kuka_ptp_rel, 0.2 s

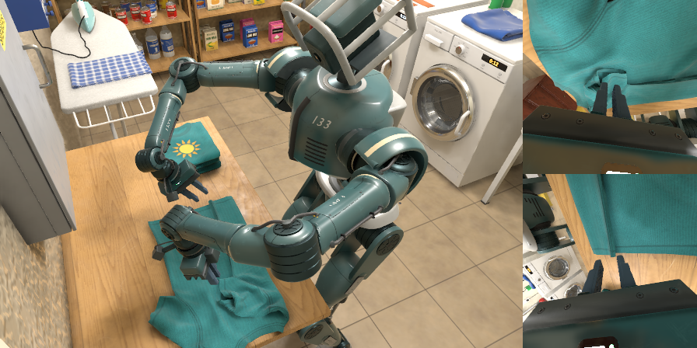R joints 88 35 -107 91 -65 91 -37, 375 -164 73, -55 1 -84, 84 -1 -55, 26. L joints 99 24 -117 90 -72 81 27, 431 130 78, -25 14 -96, -54 -84 2, 10. Torso joints 383. Base. Camera 548 682 928, -30 -67 -68, -91 41 0

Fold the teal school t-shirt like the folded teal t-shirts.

R: PTP_REL {A1 0.81, A2 -0.10, A3 0.43, A4 -0.49, A5 -2.33, A6 -1.36, A7 -0.24}
L: PTP_REL {A1 0.28, A2 0.50, A3 0.70, A4 -1.99, A5 -0.51, A6 -0.26, A7 -2.71}
L: GRIP(12.1)
